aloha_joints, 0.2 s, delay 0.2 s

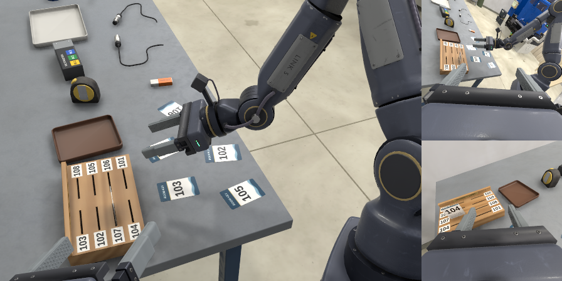R joints 47 34 18 123 138 39 -10, 528 -315 122, 90 18 -40, 18 -98 -4, 70. L joints 3 25 2 102 54 70 85, 446 42 303, -4 -94 -33, -91 -10 41, 110. Torso joints 518. Camera 270 283 719, 16 -71 -68, -97 -23 1
[0.049, 0.440, 0.027, 1.773, 0.948, 1.229, 1.476, 1.00, 0.813, 0.599, 0.311, 2.143, 2.415, 0.680, -0.179, 0.64, 0.518]

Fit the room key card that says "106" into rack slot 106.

[0.049, 0.439, 0.028, 1.773, 0.947, 1.229, 1.478, 1.00, 0.797, 0.591, 0.207, 2.046, 2.679, 0.620, -0.210, 0.64, 0.517]
